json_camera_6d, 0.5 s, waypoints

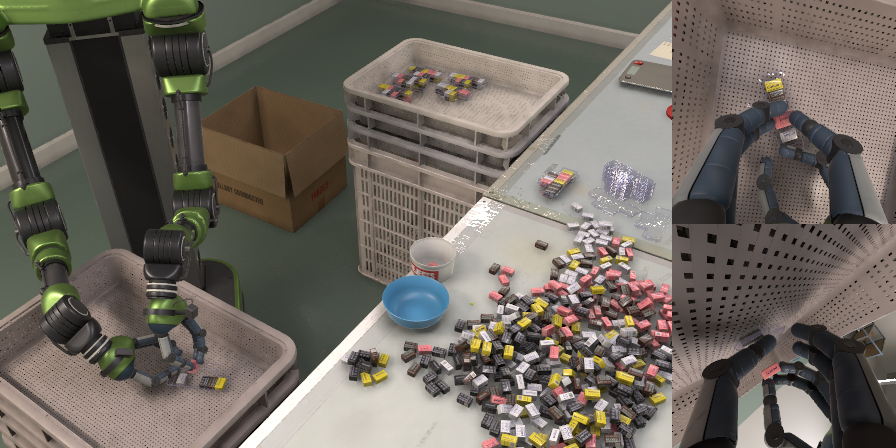R -342 288 1554, 83 16 53, -10 -90 42, 16, tips 0 -17 145, 12 16 147, -12 16 147. L -289 274 1502, 39 86 34, -53 51 -67, 8, tips 0 14 145, 12 -5 145, -12 -17 147. Camera 1880, -6 -79 -61
{"right": {"position": [-0.342, 0.288, 1.554], "rotation": [-0.546, 0.398, 0.737, -0.096, -0.904, 0.416], "gripper": 0.016, "thumb": [0.000, -0.017, 0.145], "index": [0.012, 0.016, 0.147], "middle": [-0.012, 0.016, 0.147]}, "left": {"position": [-0.289, 0.274, 1.502], "rotation": [0.751, -0.084, -0.655, -0.532, 0.511, -0.675], "gripper": 0.008, "thumb": [0.000, 0.014, 0.145], "index": [0.012, -0.005, 0.145], "middle": [-0.012, -0.017, 0.147]}}

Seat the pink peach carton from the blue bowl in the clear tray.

{"right": {"position": [-0.342, 0.290, 1.556], "rotation": [-0.549, 0.393, 0.738, -0.094, -0.906, 0.412], "gripper": 0.020, "thumb": [0.000, -0.021, 0.146], "index": [0.012, 0.016, 0.146], "middle": [-0.012, 0.016, 0.146]}, "left": {"position": [-0.289, 0.293, 1.517], "rotation": [0.752, -0.084, -0.654, -0.532, 0.510, -0.676], "gripper": 0.000, "thumb": [0.000, 0.010, 0.144], "index": [0.012, -0.005, 0.145], "middle": [-0.012, -0.012, 0.146]}}
